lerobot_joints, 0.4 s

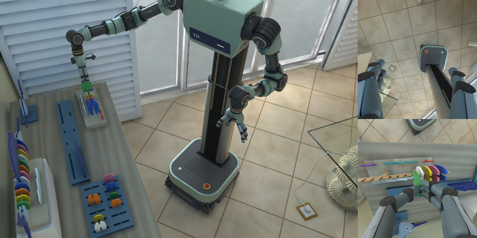R joints 14 53 73 62 -90 -75, 472 -552 256, 10 18 -98, 47 86 20, 0, tips 0 -4 143, 12 13 147, -12 13 148. L joints -27 12 138 11 -110 99, 260 258 220, 0 0 -100, 0 -100 0, 126, tips 0 75 145, 12 -74 147, -12 -74 147. Torso joints 918. Base. Camera 1260 676 1375, -56 -41 -72, -62 79 3
{"right_j1.pos": 14.1, "right_j2.pos": 53.2, "right_j3.pos": 72.6, "right_j4.pos": 62.3, "right_j5.pos": -90.0, "right_j6.pos": -74.7, "right_grip.pos": 0, "right_thumb_x.pos": 0.0, "right_thumb_y.pos": -3.9, "right_thumb_z.pos": 143.4, "right_index_x.pos": 11.5, "right_index_y.pos": 13.1, "right_index_z.pos": 147.4, "right_middle_x.pos": -11.5, "right_middle_y.pos": 12.9, "right_middle_z.pos": 147.6, "left_j1.pos": -26.7, "left_j2.pos": 11.7, "left_j3.pos": 137.7, "left_j4.pos": 11.2, "left_j5.pos": -110.1, "left_j6.pos": 99.2, "left_grip.pos": 100, "left_thumb_x.pos": 0.0, "left_thumb_y.pos": 75.1, "left_thumb_z.pos": 145.4, "left_index_x.pos": 11.5, "left_index_y.pos": -74.1, "left_index_z.pos": 146.5, "left_middle_x.pos": -11.5, "left_middle_y.pos": -74.1, "left_middle_z.pos": 146.5, "t1.pos": 917.6, "forward.pos": 0.0, "left.pos": 0.0, "turn_left.pos": 0.0}

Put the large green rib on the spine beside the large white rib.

{"right_j1.pos": 14.0, "right_j2.pos": 50.1, "right_j3.pos": 68.8, "right_j4.pos": 59.5, "right_j5.pos": -87.2, "right_j6.pos": -77.5, "right_grip.pos": 0, "right_thumb_x.pos": 0.0, "right_thumb_y.pos": 4.4, "right_thumb_z.pos": 139.6, "right_index_x.pos": 11.5, "right_index_y.pos": 2.1, "right_index_z.pos": 143.3, "right_middle_x.pos": -11.5, "right_middle_y.pos": 2.3, "right_middle_z.pos": 143.6, "left_j1.pos": -26.7, "left_j2.pos": 11.7, "left_j3.pos": 137.7, "left_j4.pos": 11.2, "left_j5.pos": -110.1, "left_j6.pos": 99.2, "left_grip.pos": 100, "left_thumb_x.pos": 0.0, "left_thumb_y.pos": 75.2, "left_thumb_z.pos": 145.4, "left_index_x.pos": 11.5, "left_index_y.pos": -74.1, "left_index_z.pos": 146.5, "left_middle_x.pos": -11.5, "left_middle_y.pos": -74.1, "left_middle_z.pos": 146.5, "t1.pos": 917.6, "forward.pos": -0.1, "left.pos": 0.0, "turn_left.pos": 0.0}
